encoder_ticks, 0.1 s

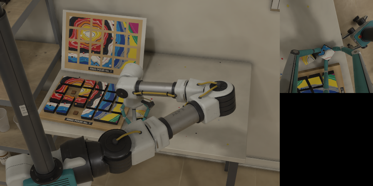R joints 104 79 -114 134 82 -80 -48, 419 -346 25, 0 0 -100, -25 97 0, 49, tips 0 -29 198, 28 15 199, -28 14 199. Torso joints 333. Base. Camera -718 -135 1356, 70 -15 -70, -26 -96 -6
3228,2944,756,3576,2984,1143,1497,49,0,-29,198,28,15,199,-28,14,199,333,0,0,2048

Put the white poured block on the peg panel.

3284,2926,773,3577,3047,1103,1549,34,0,-28,198,20,12,198,-20,12,197,335,0,0,2048
